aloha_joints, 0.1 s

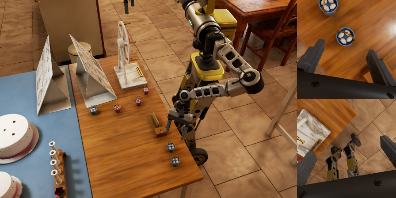R joints 136 60 -121 96 -67 98 -125, 423 -336 369, 0 0 -100, -39 -92 0, 110. L joints 87 105 -122 127 -147 62 -82, 285 500 92, 31 41 -86, 80 -59 0, 72. Torso joints 467. Base. Camera 527 1218 1069, -11 -70 -70, -99 14 1
[1.518, 1.824, -2.134, 2.215, -2.573, 1.081, -1.426, 0.66, 2.366, 1.040, -2.108, 1.675, -1.175, 1.706, -2.189, 1.00, 0.467, 0.000, 0.000, 0.000]

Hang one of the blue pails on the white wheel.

[1.492, 1.757, -2.183, 2.120, -2.611, 1.001, -1.368, 0.66, 2.366, 1.039, -2.108, 1.675, -1.175, 1.706, -2.189, 1.00, 0.467, 0.000, 0.000, 0.000]
